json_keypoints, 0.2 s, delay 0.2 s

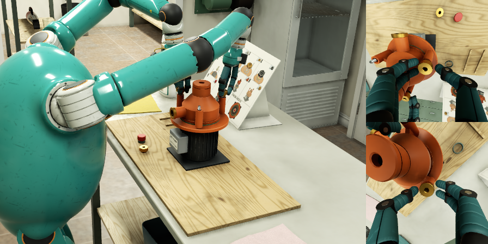R 542 -46 236, -20 -1 -98, 70 69 -15, 34, tips 0 -26 145, 12 25 147, -12 26 147. L 421 28 236, 10 -16 -98, 8 98 -16, 32, tips 0 25 145, 12 -25 146, -12 -24 146. Base. Camera -228 -1359 813, 39 82 -42, 91 -42 4
{"right": {"points": [565.4, -44.6, 353.3, 522.6, -64.7, 239.7, 560.8, -27.1, 231.6], "thumb": [0.0, -26.0, 145.0], "index": [11.5, 25.1, 146.6], "middle": [-11.5, 25.6, 146.8]}, "left": {"points": [409.4, 47.5, 353.6, 423.6, 53.5, 231.7, 419.4, 2.0, 239.9], "thumb": [0.0, 24.9, 144.8], "index": [11.5, -24.7, 146.1], "middle": [-11.5, -24.3, 146.2]}, "base": [0.0, 0.0, 0.000]}

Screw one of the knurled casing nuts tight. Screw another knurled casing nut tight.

{"right": {"points": [567.4, -45.4, 353.8, 547.3, -72.7, 235.6, 540.0, -19.4, 236.8], "thumb": [0.0, -25.8, 145.0], "index": [11.5, 25.0, 146.5], "middle": [-11.5, 25.4, 146.9]}, "left": {"points": [409.0, 47.5, 353.8, 423.4, 54.8, 231.7, 418.9, 1.0, 240.3], "thumb": [0.0, 26.4, 145.1], "index": [11.5, -25.6, 146.9], "middle": [-11.5, -25.1, 146.4]}}
